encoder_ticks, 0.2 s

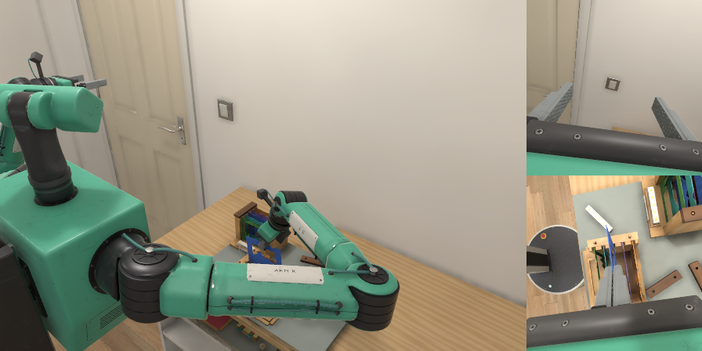R joints 81 54 -90 115 -83 62 -33, 516 -153 214, 0 46 -89, 100 1 0, 0. L joints 19 65 46 141 63 -85 -145, 420 455 626, 100 5 -7, 5 -100 5, 110. Torso joints 748. Base. Camera -220 -757 1009, 67 55 -50, 63 -78 -1
2974,2664,1024,3357,1102,2756,1669,0,2260,2788,2568,3654,2767,1086,397,110,748,0,0,2048

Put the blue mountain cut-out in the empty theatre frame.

2952,2675,1028,3351,1114,2731,1640,0,2260,2788,2569,3653,2767,1087,397,110,748,0,0,2048
